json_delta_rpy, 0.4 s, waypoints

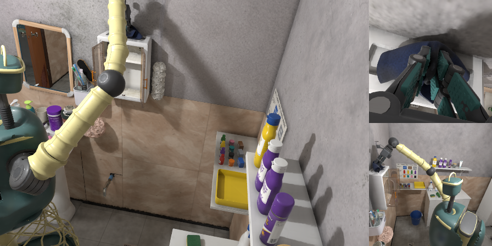R 726 241 1637, 43 46 -78, 73 -68 0, 13. Base. Camera 15 -1268 2110, 52 65 -55, 82 -57 11

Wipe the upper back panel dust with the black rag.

{"arm": {"position": {"x": -56.3, "y": -46.1, "z": -10.0}, "rotation": {"roll": 9.6, "pitch": -8.7, "yaw": -0.5}, "grip": 0.06}, "base": {"forward": 0.1, "left": 0.0, "turn_left": 0.0}}
